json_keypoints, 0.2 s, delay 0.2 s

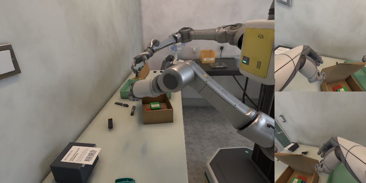R 697 -174 986, -2 77 -64, 100 2 0, 32, tips 15 27 134, 25 76 135, 6 75 135, -11 75 131. L 690 192 984, 1 -79 -61, -100 -2 0, 31, tips 15 -27 134, 25 -74 135, 7 -75 135, -11 -75 131. Base. Camera 678 844 1257, 5 -93 -38, -100 -2 -9
{"right": {"points": [698.8, -265.8, 1062.9, 670.6, -174.3, 986.1, 722.5, -173.2, 986.0], "thumb": [14.6, 26.9, 134.4], "index": [24.6, 75.5, 135.1], "middle": [6.3, 74.5, 135.3], "ring": [-11.4, 75.4, 131.1]}, "left": {"points": [688.6, 286.6, 1057.9, 664.6, 191.3, 984.4, 715.6, 192.2, 984.4], "thumb": [14.7, -27.3, 134.3], "index": [24.6, -74.4, 135.4], "middle": [6.6, -74.7, 135.0], "ring": [-10.9, -75.0, 131.4]}, "base": [0.0, 0.0, 0.000]}

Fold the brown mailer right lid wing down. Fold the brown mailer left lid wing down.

{"right": {"points": [701.0, -239.6, 1041.3, 679.9, -147.9, 964.4, 717.8, -147.1, 964.3], "thumb": [16.2, 34.3, 134.4], "index": [24.6, 69.7, 135.1], "middle": [6.3, 66.2, 135.4], "ring": [-11.4, 67.3, 131.1]}, "left": {"points": [691.8, 261.2, 1037.4, 674.8, 166.0, 963.9, 712.0, 166.7, 963.8], "thumb": [16.3, -34.7, 134.3], "index": [24.6, -66.3, 135.4], "middle": [6.6, -68.2, 135.0], "ring": [-10.9, -66.9, 131.4]}, "base": [0.0, -0.1, 0.000]}
